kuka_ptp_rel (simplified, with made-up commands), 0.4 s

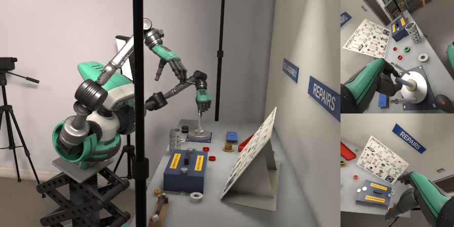R joints 164 17 -80 56 -85 111 -139, 512 -84 406, 0 0 -100, 100 0 0, 96, tips 15 -12 123, 21 106 124, 4 106 125, -13 107 122, -28 104 102. L joints 131 86 -77 94 121 -96 -40, 474 396 133, 1 1 -100, -52 86 0, 3, tips 13 -33 124, 17 -58 125, 6 -45 63, -10 -43 56, -22 -42 51. Torso joints 83. Base. Camera 1043 -1229 629, -40 87 -28, 91 42 1

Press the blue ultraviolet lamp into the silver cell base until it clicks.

R: PTP_REL {A1 0.00, A2 -0.17, A3 -0.03, A4 -0.24, A5 -0.04, A6 -0.01, A7 -0.10}
L: PTP_REL {A1 -0.44, A2 0.24, A3 -0.16, A4 0.12, A5 -0.03, A6 0.45, A7 -0.40}
L: GRIP(0.0)
L: SET_thumb({thumb_x 0.5, thumb_y -4.7, thumb_z -3.6})
L: SET_index({index_x 0.8, index_y 4.3, index_z -4.1})
